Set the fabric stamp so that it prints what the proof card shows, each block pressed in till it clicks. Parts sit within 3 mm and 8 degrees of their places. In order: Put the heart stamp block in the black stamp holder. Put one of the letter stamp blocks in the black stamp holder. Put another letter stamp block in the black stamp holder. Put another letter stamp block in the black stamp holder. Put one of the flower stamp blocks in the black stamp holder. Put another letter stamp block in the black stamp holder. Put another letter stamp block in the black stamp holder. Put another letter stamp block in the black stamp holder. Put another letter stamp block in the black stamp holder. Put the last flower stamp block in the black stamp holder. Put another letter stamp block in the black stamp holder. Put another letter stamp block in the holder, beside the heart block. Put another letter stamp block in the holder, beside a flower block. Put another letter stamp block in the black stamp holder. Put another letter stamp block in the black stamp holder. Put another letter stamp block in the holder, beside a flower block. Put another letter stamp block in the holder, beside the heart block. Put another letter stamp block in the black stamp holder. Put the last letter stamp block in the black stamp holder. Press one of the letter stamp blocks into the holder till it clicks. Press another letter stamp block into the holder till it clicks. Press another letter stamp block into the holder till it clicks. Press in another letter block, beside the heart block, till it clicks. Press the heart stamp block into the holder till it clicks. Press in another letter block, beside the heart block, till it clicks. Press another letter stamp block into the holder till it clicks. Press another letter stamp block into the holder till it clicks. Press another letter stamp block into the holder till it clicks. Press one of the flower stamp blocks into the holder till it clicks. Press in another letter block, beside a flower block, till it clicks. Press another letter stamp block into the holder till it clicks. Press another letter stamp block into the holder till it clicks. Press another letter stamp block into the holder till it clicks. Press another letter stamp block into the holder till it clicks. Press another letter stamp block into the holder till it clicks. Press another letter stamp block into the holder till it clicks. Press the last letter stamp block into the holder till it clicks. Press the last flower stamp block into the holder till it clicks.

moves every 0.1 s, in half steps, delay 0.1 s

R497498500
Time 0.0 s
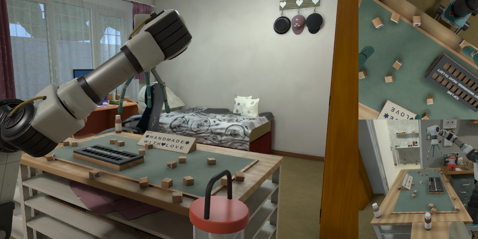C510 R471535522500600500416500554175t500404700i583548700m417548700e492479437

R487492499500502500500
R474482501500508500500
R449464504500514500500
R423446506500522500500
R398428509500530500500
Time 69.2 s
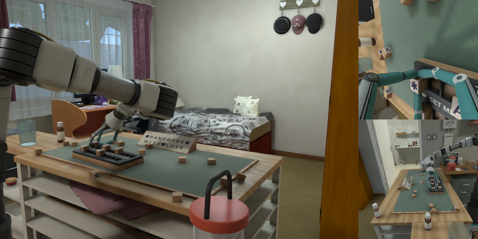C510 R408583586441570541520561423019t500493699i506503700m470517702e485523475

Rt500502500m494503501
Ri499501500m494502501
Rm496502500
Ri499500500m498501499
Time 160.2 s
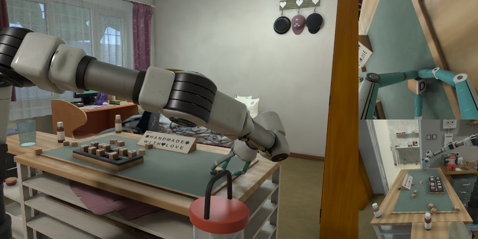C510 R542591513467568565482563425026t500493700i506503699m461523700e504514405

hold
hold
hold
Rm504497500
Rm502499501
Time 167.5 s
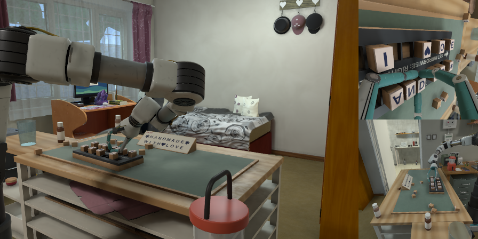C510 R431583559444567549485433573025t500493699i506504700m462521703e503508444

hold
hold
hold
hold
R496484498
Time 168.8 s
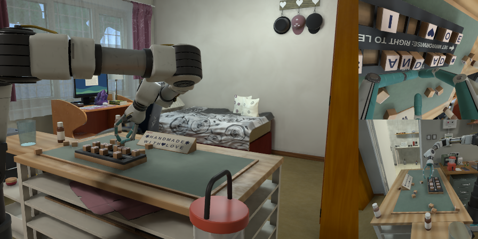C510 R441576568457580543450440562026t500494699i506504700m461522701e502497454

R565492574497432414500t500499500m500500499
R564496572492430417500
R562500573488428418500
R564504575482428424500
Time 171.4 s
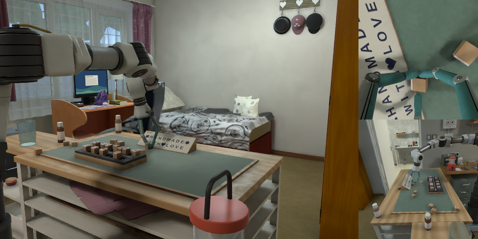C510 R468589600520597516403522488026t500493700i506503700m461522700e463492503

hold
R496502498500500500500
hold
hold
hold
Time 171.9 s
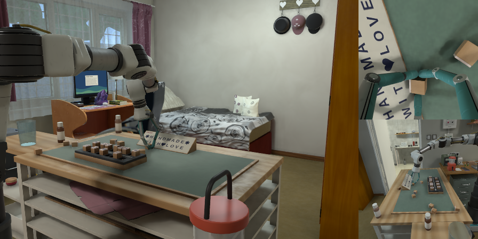C510 R468591600520597516403522488026t500493700i506503700m461522700e462493503

Rm505497500
Rm502499501
Rm502499501
Rm502499501
Rm502499501
Rm503499501
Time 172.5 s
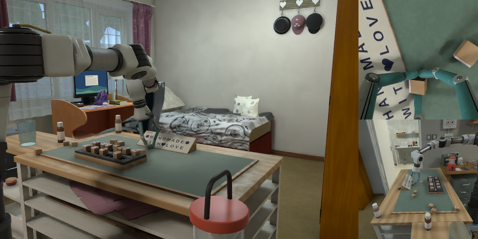C510 R468591600520597516403522488024t500493700i506503700m464520701e462493503

Rm503499501
Rm504498500
Rm504498500
Rm504498500
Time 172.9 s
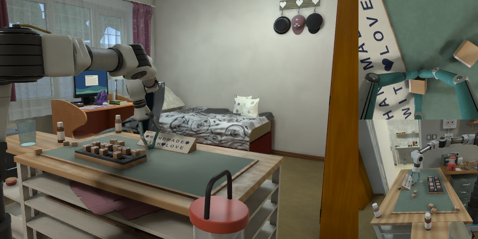C510 R468591600520597516403522488021t500493700i506503700m468519702e462493503

Rt500501500i499500499m504498500
Rt500502500i498500499m504498500
Rt500503500
Ri497500499
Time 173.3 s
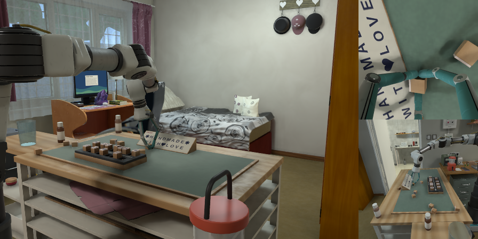C510 R468591600520597516403522489020t500493700i506503700m469518702e462493503

R497494500t500502499
R497480500i496499499
R497464495500504500500t500500499
R502454472500518503500
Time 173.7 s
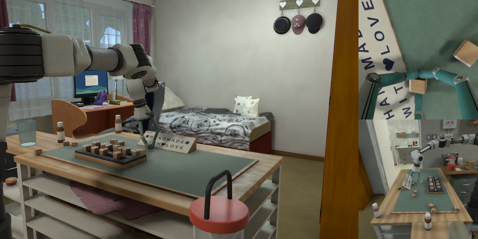C510 R468590600520597516403522489019t500494699i505504699m469518702e462493503

R505454442498540504500
R515464411499570506500i500499500
R516478388498596504500i501499500
R519492376500616503500e542458463
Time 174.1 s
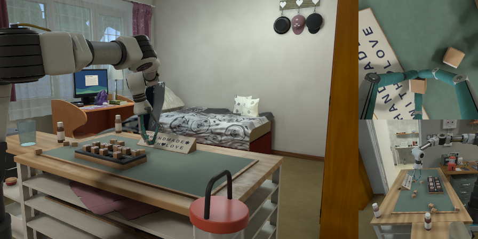C510 R470584591521597511403520511020t500493699i506503700m469518702e467486500

R520504370499622498500t500501501
R519514378499612496500i498500500
R516524392499592496500t500502500i497501499
R510536424499562496500
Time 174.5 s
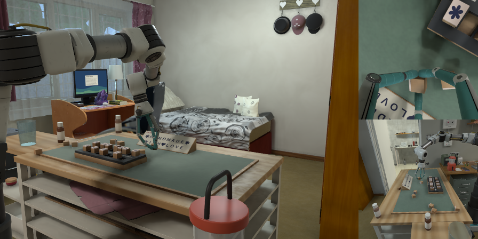C510 R474585571524597497427520565020t500493700i506503700m470518702e474480493

R506542454499536498500
R500534480499516498500
hold
hold
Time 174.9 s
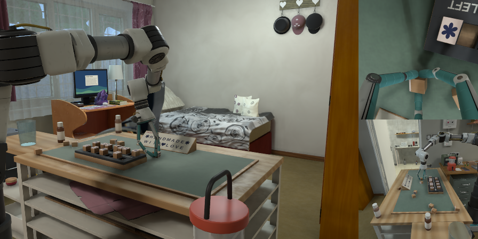C510 R475591563524597492442521579019t500494700i506504699m470518702e477481491

hold
R496498498
hold
Rt500500499i499499500m495503500
Rt500499499
Ri499498500m495503500
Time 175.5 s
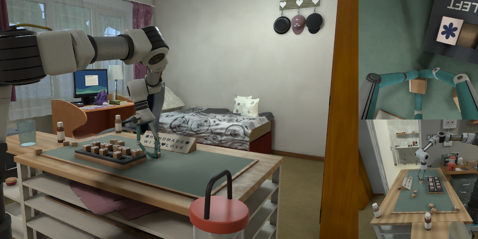C510 R475591563525597492442522579020t500494700i506504699m469519702e477481491

Ri500499500m497501499
Rt500501500m498501499
Rm498501499
Rm498501499
Rm498501499
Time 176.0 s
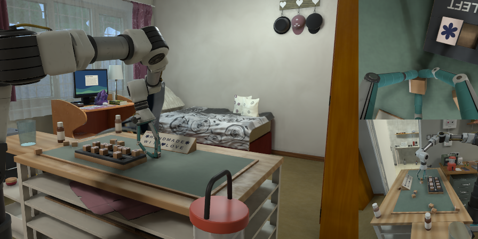C510 R475591563525597491442522579025t500493699i506503700m463522701e477481491

Rm498501499
Rm499500499
Rm500500499
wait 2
R495482496
R495468493501500502500
R497458492505500511500
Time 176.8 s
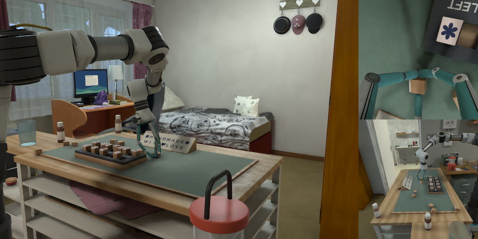C510 R475591563525597491442522579026t500493699i506503700m461522700e477481491

R501460492509500523500
R507466493514500537500
R509472491518500546500
R510476490522500551500
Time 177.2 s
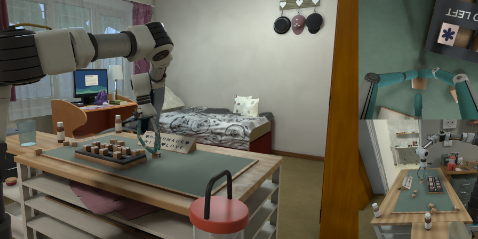C510 R474585562515599495441513579026t500493699i506503700m461522700e482479485

R511478487523500553500
R510482486524500554500
R510486483522500555500
R510488483522500555500
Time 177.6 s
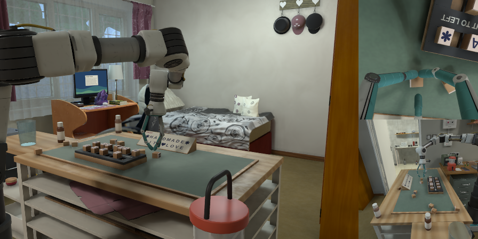C510 R474582561488599506440488579026t500493699i506503700m461522700e493485472

R512492482524498554500
R510496480524498554500
R511500477524500554500
R511504477522500551500
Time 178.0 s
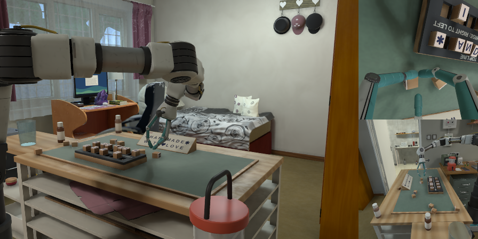C510 R474581559459590517447462576026t500493699i506503700m461522700e500496460

R509506479521500546500
R507508483517500537500
R502508486513500528500
R499506491507500517500
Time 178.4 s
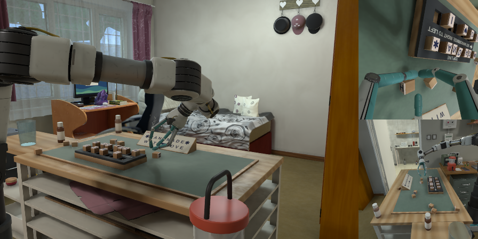C510 R475581557438574525460442571026t500493699i506503700m461522700e501507452

R497502495
hold
hold
hold
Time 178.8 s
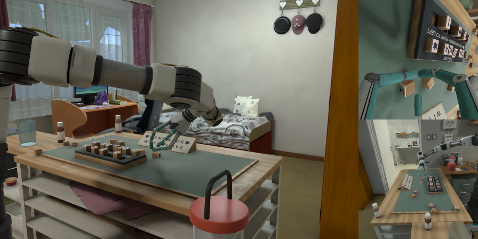C510 R475581556432568528464437569026t500493699i506503700m461522700e501511451

R501506509
R507514520
R510524527
R511532529500498500500
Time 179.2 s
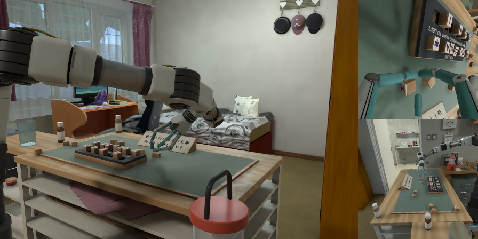C510 R476583557432568528464437569026t500493699i506503700m461522700e500511452

R506536523
R502536513
R499532506
R500526503
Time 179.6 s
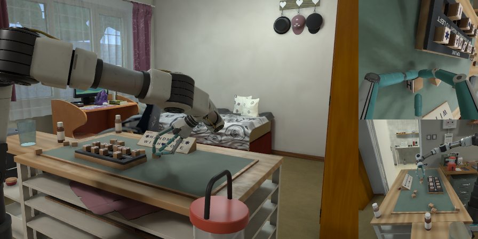C510 R477588561432568527464437569026t500493699i506503700m461522700e497515459

R498518501
hold
hold
hold
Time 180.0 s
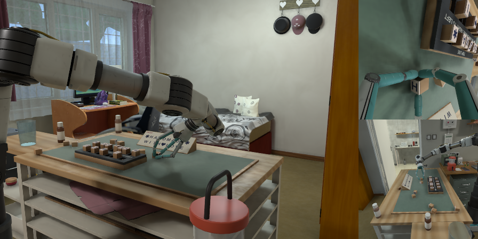C510 R478592561432568527464437569026t500493699i506503700m461522700e496517460

hold
Rm504498500
Rm502499501
Rm502499501
Rm502499501
Rm502499501
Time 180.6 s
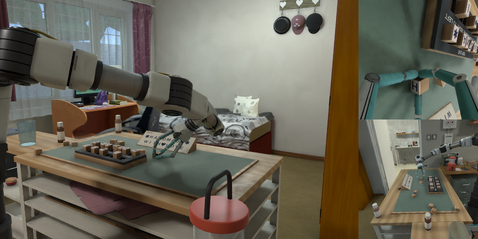C510 R478592561432568527464437569024t500493699i506503700m464521700e496517460

Rm502499501
Rm502498501
Rm503498500
Rm503498500
Rm504498500
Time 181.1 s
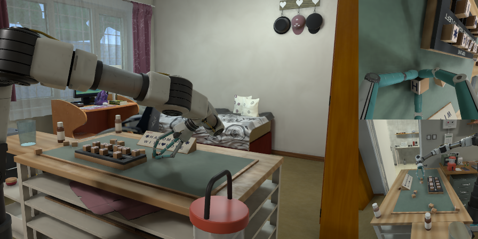C510 R478592561432568527464437569022t500493699i506503700m467519702e496517460

hold
Rm503498500
Rm503498500
Rt500502500
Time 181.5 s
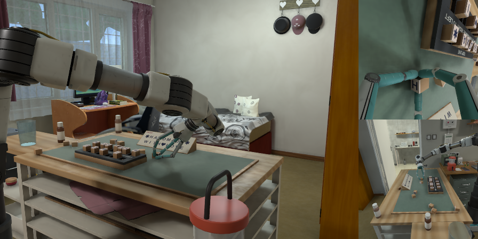C510 R478592561432568527464437569020t500493699i506503700m469518702e496517460

R496494498m503498500
R496482498502500499500i499500500
R494466499506496498500
R486446498519484489500
R474436494535468480500
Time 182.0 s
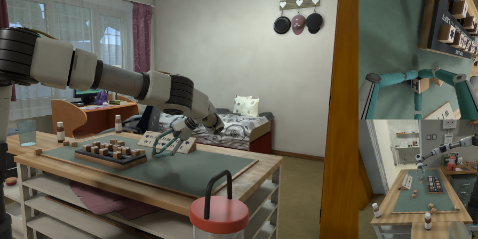C510 R478589562432568528463436567020t500493700i506503700m469518702e496516459

R456432490554448469500e526462457
R441434486569432458500
R428444482578420451500
R424454483582412446500
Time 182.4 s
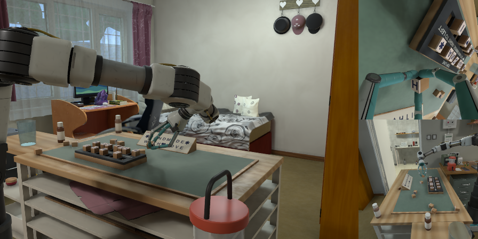C510 R472580560436571529438430535020t500494700i506503700m469518702e500511453

R421464483584408445500
R422470484582406443500
R424476483580406443500
R425480485577404440500
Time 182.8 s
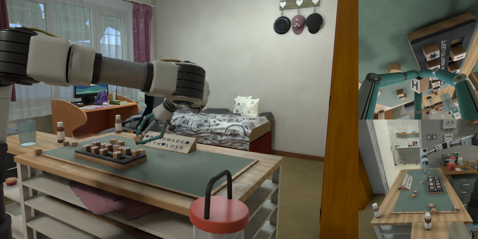C510 R461575558442575533418451470020t500494700i506503700m469518702e503508446

R425482485575404439500
R424484483572402439500e503494488
R421486483569400438500e503492493
R418488482567400435500e504486495
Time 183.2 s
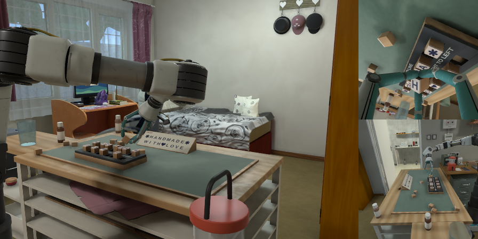C510 R450572555450579536440498420020t500494700i506503700m469518702e504507443

R414492483564398435500
R410494481562400436500
R410498481554410442500
R416502482544424449500
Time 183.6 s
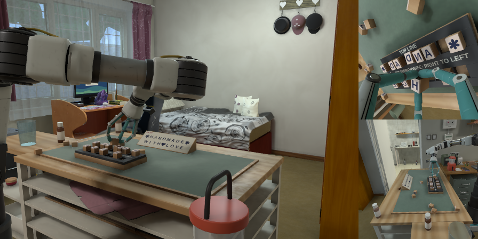C510 R438572553457582539495541409020t500494700i506503700m469518702e504505444

R432510485530444463500
R453516489520464476500
R474514494
R486508498504492495500
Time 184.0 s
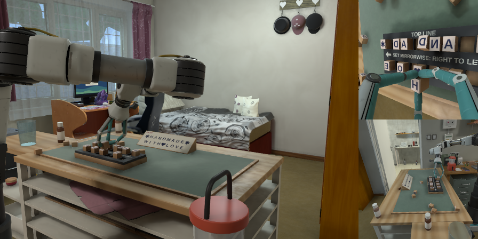C510 R428574551462583541530553421020t500494700i506503700m469518702e503505447

hold
hold
hold
hold
hold
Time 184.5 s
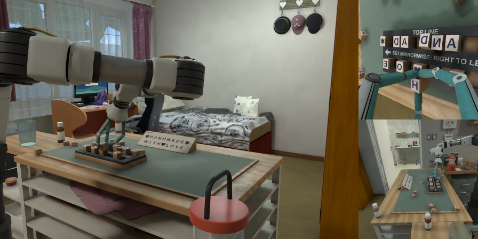C510 R427574551462583541533554422020t500494700i506503700m469518702e503505447

hold
R497500500
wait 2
R509498509500496497500
R518498514500492497500
R519506516500492497500
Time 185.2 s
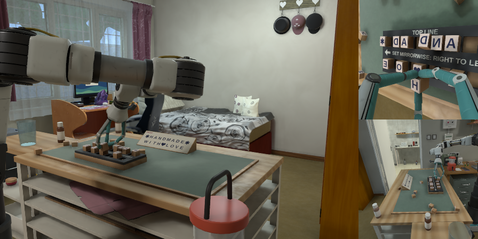C510 R428575551462583541533553422020t500494700i506503700m469518702e503506447

R511518509
R503526505
R500528500
R498522501
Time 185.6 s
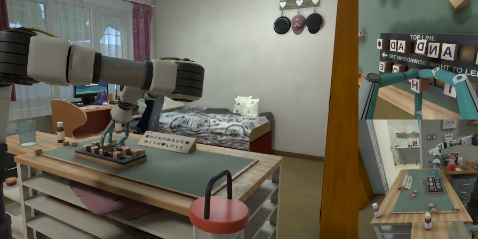C510 R430577553461583539536553423020t500494700i506503700m469518702e503507448

R496516501
R494510502
R491506501
R492504499
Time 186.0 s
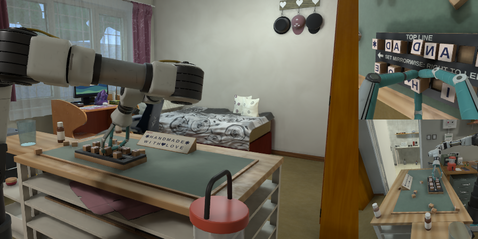C510 R430580553461583540536553424020t500494700i506503700m469518702e502509448

R492502496
R497506495498500511500
R505510497499500526500
R512516499498500538500t500500499
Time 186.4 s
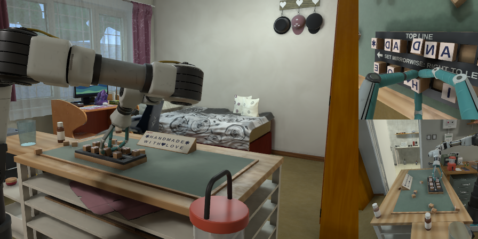C510 R430581553461583539536553424020t500493700i506503700m470518702e502509448

R516520498501500543500i498501499
R512516499502500533500t500502499
R506510498502500520500i498503499
Rt500502500
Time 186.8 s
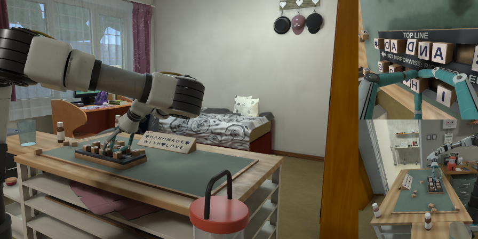C510 R431583553445574539525559423020t500493699i506503699m470517702e502518442

Rt500502501i497502500
hold
hold
Rt500500499i499499500m495503500
